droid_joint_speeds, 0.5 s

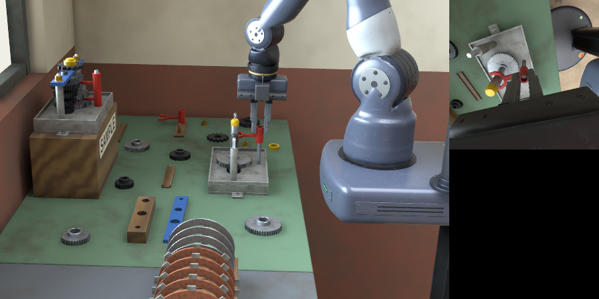R joints 31 22 122 0 36 60, 305 -146 115, 1 0 -100, -100 1 -1, 17. Torso joints 575. Camera 368 1437 669, 1 -93 -36, -100 -2 2

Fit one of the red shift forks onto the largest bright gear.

[0.00, 0.30, 0.03, 0.00, -0.33, -0.01, 0.93, 0.000]
